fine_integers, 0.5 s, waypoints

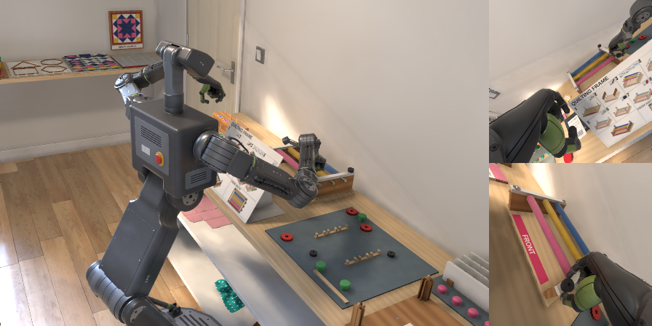R 611 -125 927, 0 0 -100, 96 30 0, 18, tips 14 24 125, 18 69 125, 7 45 70, -10 41 62, -22 41 56. L 400 269 1168, 0 -1 -100, -96 27 0, 16, tips 17 -26 107, 17 -69 108, 6 -44 74, -10 -40 66, -22 -39 60. Base. Camera -839 -1244 1857, 62 65 -44, 74 -67 6
61133,-12542,92672,-18624,-25259,-6,1791,1359,2387,12484,1844,6893,12527,675,4464,7047,-977,4100,6226,-2188,4087,5594,39971,26915,116755,18942,-24975,98,1558,1676,-2578,10660,1694,-6888,10806,644,-4384,7380,-994,-4034,6597,-2160,-3910,5988,0,0,0

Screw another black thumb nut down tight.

61168,-12611,92675,-18636,-25254,-6,0,502,3911,12400,2665,5374,12318,672,4460,7053,-980,4098,6190,-2154,4089,5555,39975,26887,116759,18946,-24979,80,1564,1666,-2577,10660,1703,-6858,10821,645,-4386,7392,-1000,-3970,6574,-2060,-3905,5940,-2,0,-3
